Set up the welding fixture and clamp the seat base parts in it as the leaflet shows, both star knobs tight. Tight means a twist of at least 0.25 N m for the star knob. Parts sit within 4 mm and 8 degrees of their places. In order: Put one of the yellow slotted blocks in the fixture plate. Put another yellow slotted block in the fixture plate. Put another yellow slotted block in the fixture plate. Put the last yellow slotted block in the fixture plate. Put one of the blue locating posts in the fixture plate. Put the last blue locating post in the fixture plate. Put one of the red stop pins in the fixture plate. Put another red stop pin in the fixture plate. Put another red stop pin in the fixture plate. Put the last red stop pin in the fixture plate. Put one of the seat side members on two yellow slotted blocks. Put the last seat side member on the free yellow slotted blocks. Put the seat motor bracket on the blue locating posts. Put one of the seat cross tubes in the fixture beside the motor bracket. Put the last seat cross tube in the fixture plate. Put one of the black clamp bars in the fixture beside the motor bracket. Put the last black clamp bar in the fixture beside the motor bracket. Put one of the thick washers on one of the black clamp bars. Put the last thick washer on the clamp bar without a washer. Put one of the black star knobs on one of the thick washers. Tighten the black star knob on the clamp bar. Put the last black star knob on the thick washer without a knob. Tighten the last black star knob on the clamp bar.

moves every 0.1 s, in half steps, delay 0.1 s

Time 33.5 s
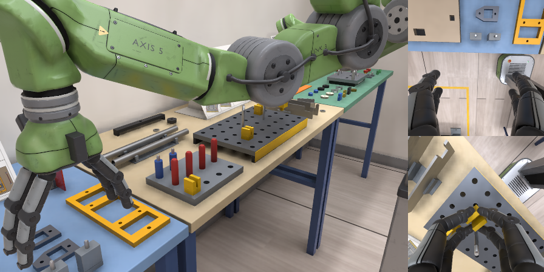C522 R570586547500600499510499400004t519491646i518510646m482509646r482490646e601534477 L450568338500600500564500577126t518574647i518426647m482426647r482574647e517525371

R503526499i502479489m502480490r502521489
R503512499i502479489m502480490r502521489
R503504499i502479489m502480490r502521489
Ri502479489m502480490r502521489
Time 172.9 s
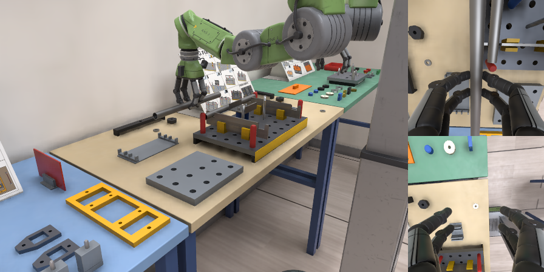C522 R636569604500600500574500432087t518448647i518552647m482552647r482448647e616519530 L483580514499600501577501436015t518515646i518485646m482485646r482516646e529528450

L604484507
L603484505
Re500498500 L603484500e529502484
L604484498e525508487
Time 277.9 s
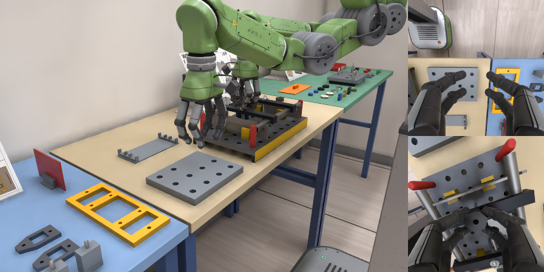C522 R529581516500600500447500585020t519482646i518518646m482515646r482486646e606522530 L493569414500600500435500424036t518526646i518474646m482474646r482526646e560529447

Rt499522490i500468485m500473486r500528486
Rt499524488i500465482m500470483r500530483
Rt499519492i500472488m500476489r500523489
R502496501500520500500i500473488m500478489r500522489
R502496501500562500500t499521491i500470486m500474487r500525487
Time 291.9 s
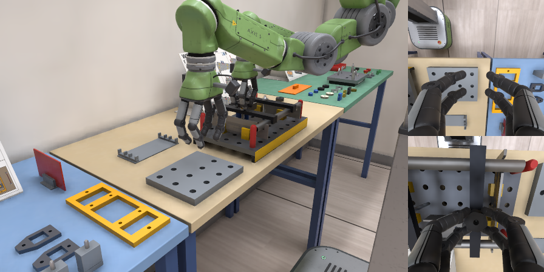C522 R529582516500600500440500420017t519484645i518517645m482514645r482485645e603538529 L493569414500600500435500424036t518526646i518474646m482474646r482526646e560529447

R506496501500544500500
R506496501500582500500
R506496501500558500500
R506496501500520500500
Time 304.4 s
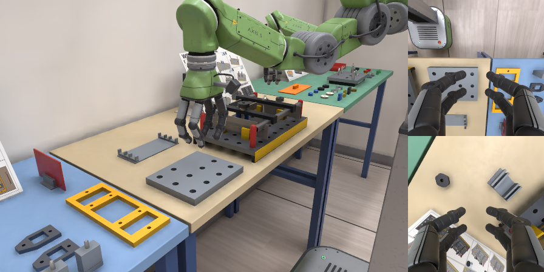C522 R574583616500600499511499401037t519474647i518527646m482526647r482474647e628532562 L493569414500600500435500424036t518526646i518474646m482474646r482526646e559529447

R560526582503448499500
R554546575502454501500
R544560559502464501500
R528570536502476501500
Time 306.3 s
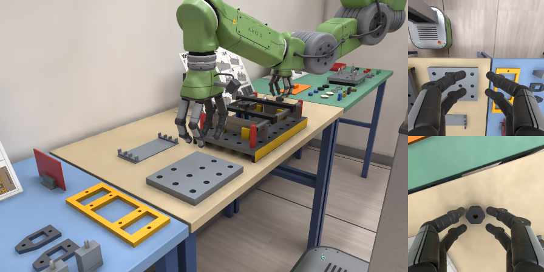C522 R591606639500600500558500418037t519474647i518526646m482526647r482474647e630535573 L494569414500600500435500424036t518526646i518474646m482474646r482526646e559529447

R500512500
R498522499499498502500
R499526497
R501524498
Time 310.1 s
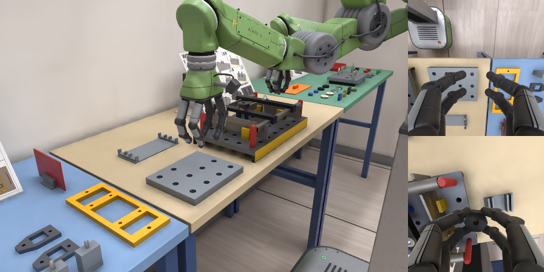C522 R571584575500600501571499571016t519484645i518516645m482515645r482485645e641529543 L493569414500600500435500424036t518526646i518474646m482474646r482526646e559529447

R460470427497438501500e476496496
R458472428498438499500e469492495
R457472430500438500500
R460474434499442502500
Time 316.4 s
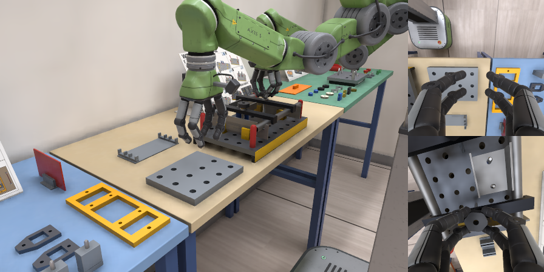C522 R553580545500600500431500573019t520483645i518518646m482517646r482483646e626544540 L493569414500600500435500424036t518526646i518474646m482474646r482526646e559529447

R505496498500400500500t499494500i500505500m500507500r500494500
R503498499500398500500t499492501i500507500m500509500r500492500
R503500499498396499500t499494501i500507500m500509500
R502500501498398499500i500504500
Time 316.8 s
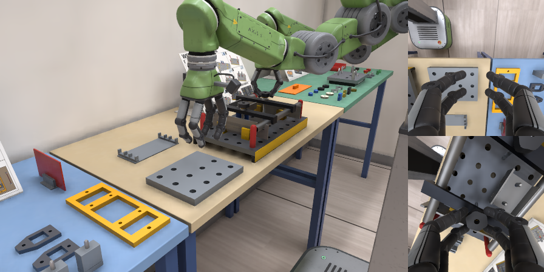C522 R553580545500600501401500515027t519479646i518522646m482521646r482480646e627539540 L494569414500600500435500424036t518526646i518474646m482474646r482526646e559529447

R502500501500400500500i500501500m500501500
R504500502502398501500e507480499
R504498500500398500500
R504498500500398500500
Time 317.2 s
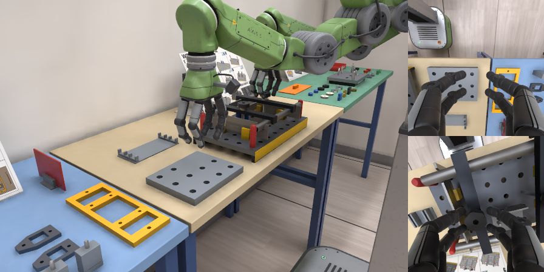C522 R553580545500600500426500433036t518474646i518527646m482527646r482474646e628536540 L493569414500600500435500424036t518526646i518474646m482474646r482526646e559529447

R502500501499398502500
R502500501499398502500
R503498499500400500500
R503498499500400500500
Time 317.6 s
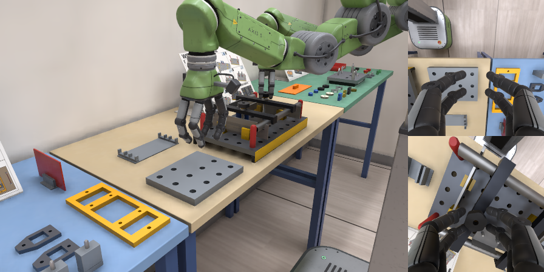C522 R553580545500600500495500400036t518474646i518527646m482527646r482474646e629532539 L493569414500600500435500424036t518526646i518474646m482474646r482526646e559529447

R504500502500398500500
R504500502500398500500e503476499
R503498499500398500500
R504498500500398500500
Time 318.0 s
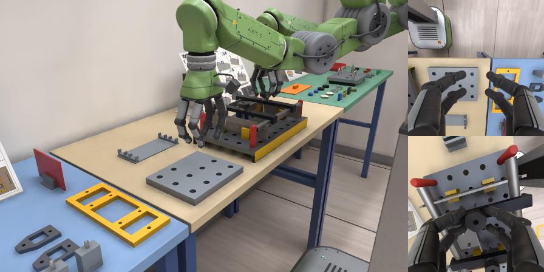C522 R553580545500600500566500425036t518474646i518527646m482527646r482474646e629528539 L493569414500600500435500424036t518526646i518474646m482474646r482526646e559529447

R502498501499398502500
R502500501499398502500
R502498501501398503500e500498500
R504498502502398501500e500506500
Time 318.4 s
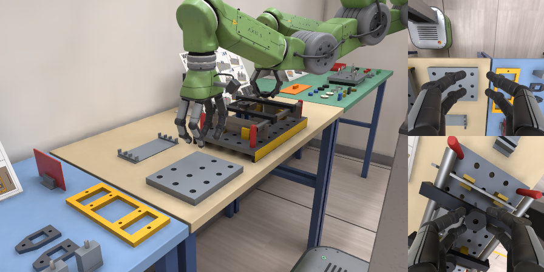C522 R553580545500600499600500493036t518474646i518527646m482527646r482474646e630525539 L493569414500600500435500424036t518526646i518474646m482474646r482526646e559529447

R504498500500398500500
R503498499500398500500e498502499 Le498498499
R502500501500398500500
R504500500500398500500
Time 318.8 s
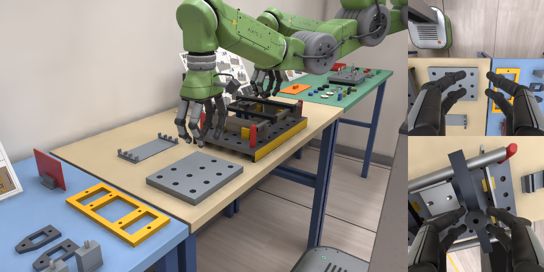C522 R553580545500600500576500565036t518474646i518527646m482527646r482474646e630525539 L493569414500600500435500424036t518526646i518474646m482474646r482526646e559529447

R504498500500398500500
R502498501500398500500
R502498501499406502500
R503500499499440502500
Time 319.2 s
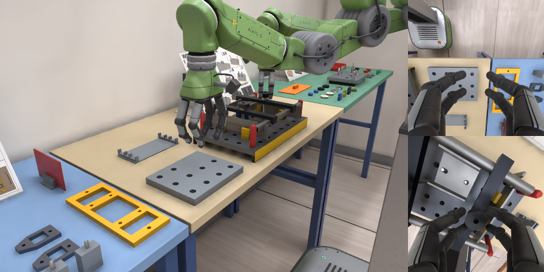C522 R553580545500600500509500600036t518474646i518527646m482527646r482474646e630522539 L493569414500600500435500424036t518526646i518474646m482474646r482526646e559529447

R504500500500480500500
hold
hold
hold
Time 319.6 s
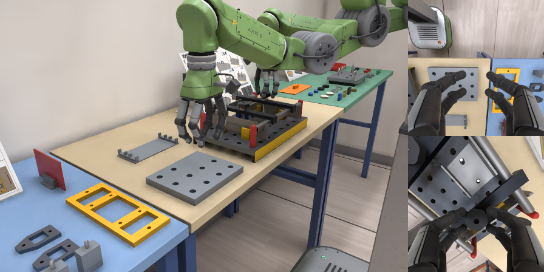C522 R553580545500600500482500598036t518474646i518527646m482527646r482474646e630521539 L493569414500600500435500424036t518526646i518474646m482474646r482526646e559529447

hold
R502502501t500505500i500496500m500495500r500505500 L503502499
Rt500511500i500490500m500490500r500511500
Rt500512500i500489500m500489500r500511500 L504498502
Rt500510500i500489500m500489500r500511500
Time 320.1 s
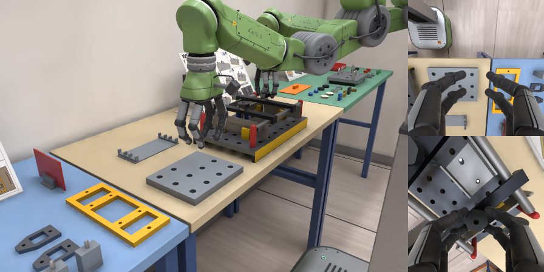C522 R553580545500600500482500598024t518481647i518521646m482521646r482480647e630521539 L493569414500600500435500424036t518526646i518474646m482474646r482526646e559529447

Rt500501500i500500501m500499500r500501500
Rt500510496i500487495m500487495r500513495
Rt500519490i500474487m500474487r500525487
Rt500526486i500465481m500466481r500534481
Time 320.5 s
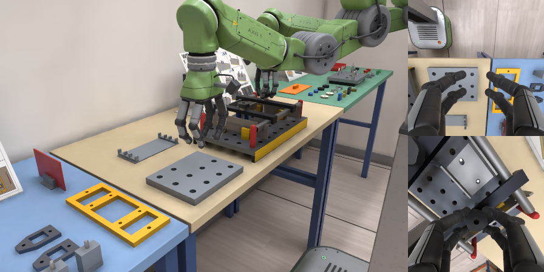C522 R553580545500600500482500598019t519484647i518518647m482518646r482484646e630521539 L494569414500600500435500424036t518526646i518474646m482474646r482526646e560529447

Ri500467482r500531482 L503498499
Rt499523488i500468483r500530483
hold
hold
R504496502500522500500t499517492i500476489m500476489r500522490e497510501 Le498498499
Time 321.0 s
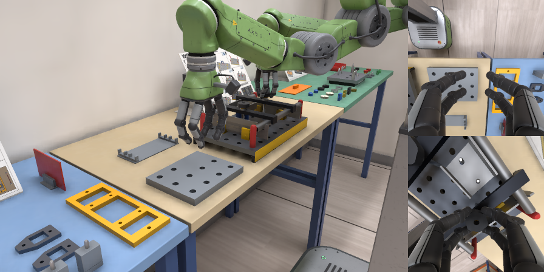C522 R553580545500600500482500598015t519485646i518517646m482516645r482486645e630522539 L493569414500600500435500424036t518526646i518474646m482474646r482526646e559529447

R504496502500564500500t499516493i500478490m500478490r500520491
R504496502500592500500
R504496502500600500500t499518492i500476489m500476489r500522489
R504496502500602500500t499520490i500473486m500473486r500526486
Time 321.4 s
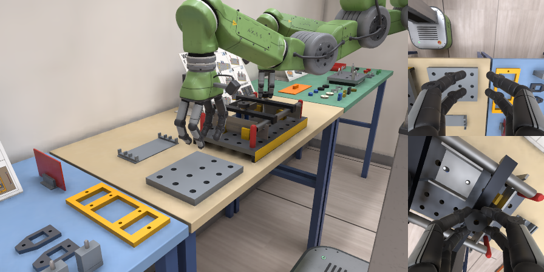C522 R553580545500600500523500597016t519485646i518517646m482516646r482486646e630525539 L493569414500600500435500424036t518526646i518474646m482474646r482526646e560529447

R504496500500602500500t499523488i500470484m500470484r500529484
R504496500500600500500t499524488i500469483m500469483r500530483
R504496500500602500500
R504496500500602500500
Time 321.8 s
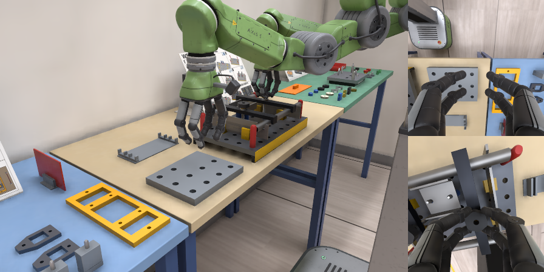C522 R553580545500600500584500554015t520485646i518516645m482516645r482486646e630529539 L493569414500600500435500424036t518526646i518474646m482474646r482526646e560529447

R504496500500600500500
R504496500500602500500
R504496500501600498500
R504496500501602498500
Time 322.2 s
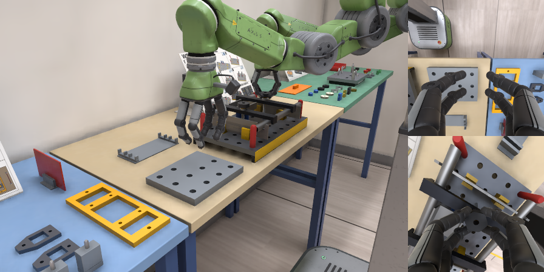C522 R553580545500600500598500480015t520485646i518516645m482516645r482486646e629533539 L493569414500600500435500424036t518526646i518474646m482474646r482526646e560529447

R506496501500602500500
R506496501500600500500e497506501
R506496501500600500500
R505496498500602500500
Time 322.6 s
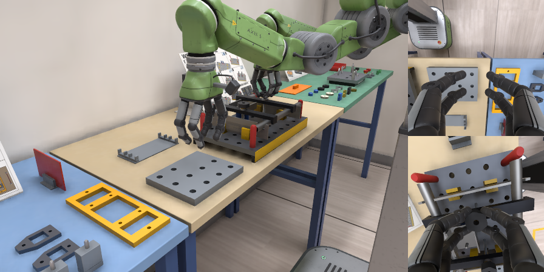C522 R553581545500600500556500417015t520485646i518516645m482516645r482486645e628536540 L493569414500600500435500424036t518526646i518474646m482474646r482526646e560529447

R505496498500602500500
R505496498498600499500
R505496498498600499500
R505496498500600500500
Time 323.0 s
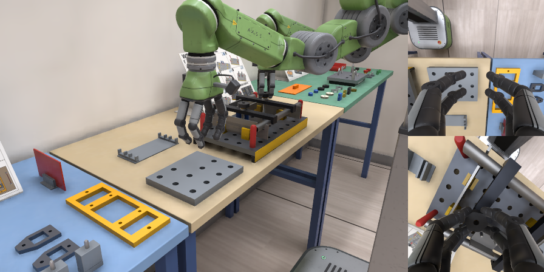C522 R553581545500600500483500402015t520485646i518516645m482516645r482486645e627539540 L493569414500600500435500424036t518526646i518474646m482474646r482526646e560529447

R505496498500600500500t498523488i501469483m501469483r501530484e497506501
R505496498500600500500i501469483m501469483r501530484
R505496498500602500500i501469483m501469483r501530484e496500498
R503496497499602502500i501469483m501469483r501529484e498496499
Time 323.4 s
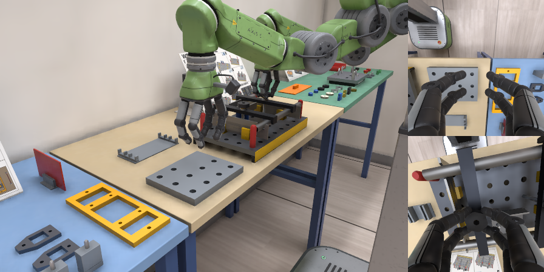C522 R553581545500600500419500441015t519486646i518516645m482516645r482486645e627541540 L493569414500600500435500424036t518526646i518474646m482474646r482526646e560529447

R503496497499600502500i501469483m501469483r501529484e498498499
R503496499500600500500i501469483m501469483r501529484e496498498
R503496499500602500500i502469483m502469483r502529484
R503496499499602502500i502469483m502469483r502529484
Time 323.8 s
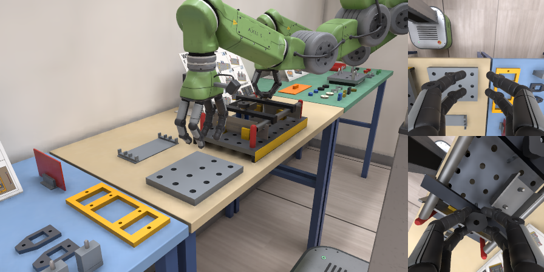C522 R553581545500600500401500514015t519485646i518516645m482516645r482486645e626541540 L493569414500600500435500424036t518526646i518474646m482474646r482526646e560529447

R503496499499600502500i502469483m502469483r502529484
R503496499500578500500i502469483m502469483r502529484e496502500 Le498502499
R503496499500538500500i502469483m502469483r502529484
Rt498520490i502472486m502472486r502526487
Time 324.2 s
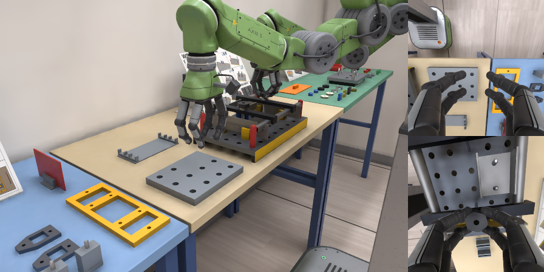C522 R553581545500600500434500575015t519485646i518516645m482516645r482486645e626544540 L493569414500600500435500424036t518526646i518474646m482474646r482526646e560529447

Rt498516493i502478490m502478490r502520491
Rt498517492i502477489m502476489r502521490
Rt498516492i502478490m502478490r502520490
Ri502478490m502478490r502520490
R504492500i502478490m502478490r502520490
Rt499518492i502477489m502476489r502522490
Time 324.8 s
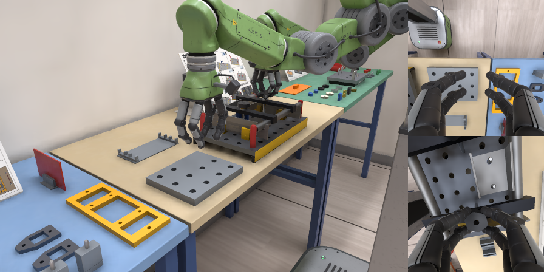C522 R553581545500600500437500578016t519485646i518517646m482516646r482486646e626543540 L493569414500600500435500424036t518526646i518474646m482474646r482526646e560529447

Rt499520490i502473486m502473486r502525487
Rt499523489i502470484m502470484r502528485
Rt498524488i502469483m502469483r502530484
Rt499520490i502473486m502473486r502526487
Rt499508497i501488496m501488496r501511496
Rt500499500i500500501m500500501r500499500
Rt500498500i500501500m500501500r500499500
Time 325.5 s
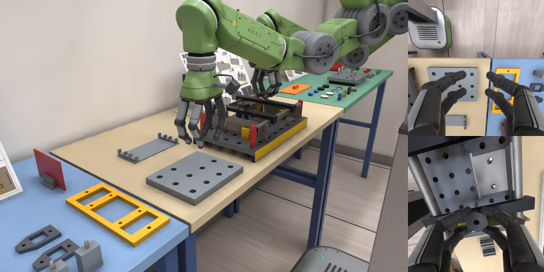C522 R553581545500600500437500578016t519485646i518517646m482516646r482486646e626543540 L493569414500600500435500424036t518526646i518474646m482474646r482526646e560529447

Ri500501499m500501499r500499499
Rt500498499i500501499m500502499r500499499
Rt500496499i500503499m500504499r500495499
Rt499491500i500508500m500508500r500490500
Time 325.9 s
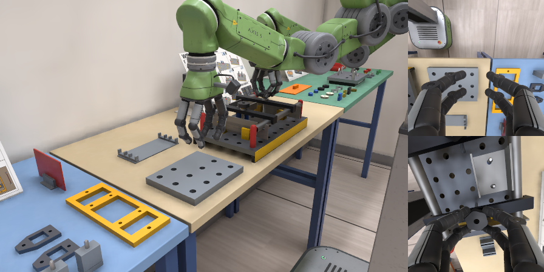C522 R553580545500600500437500577022t519482646i518520646m482519646r482483646e626543540 L493569414500600500435500424036t518526646i518474646m482474646r482526646e560529447

Rt499493501i500509500m500508500r500489501
R504500502i500506501m500504501r500494501
R504500502500496500500i500501500
R502500501500464500500i500498500
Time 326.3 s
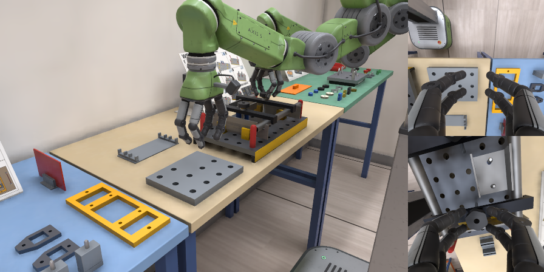C522 R553580545500600500437500578038t519474647i518528646m482527646r482473646e626543540 L493569414500600500435500424036t518526646i518474646m482474646r482526646e560529447

R503498499500424500500
R504498500500404500500
R504498502500398500500
R504500502500398500500
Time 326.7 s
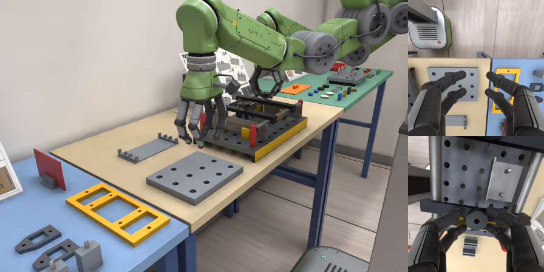C522 R553580545500600500408500540036t518474647i518526646m482526647r482473646e626541540 L493569414500600500435500424036t518526646i518474646m482474646r482526646e560529447

R503500499500400500500
R503500499500398500500
R502498501500398500500
R502498501499398502500
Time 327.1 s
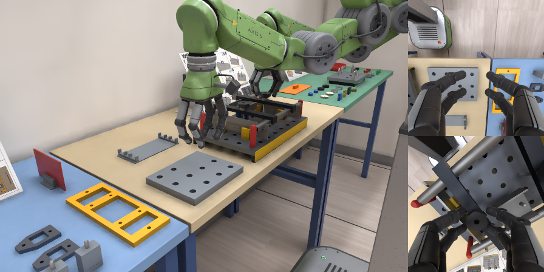C522 R553580545500600500407500463036t518474647i518526646m482526647r482473646e627538540 L493569414500600500435500424036t518526646i518474646m482474646r482526646e560529447

R503498499499398502500
R504498500500398500500
R504500502500398500500
R504500502500398500500
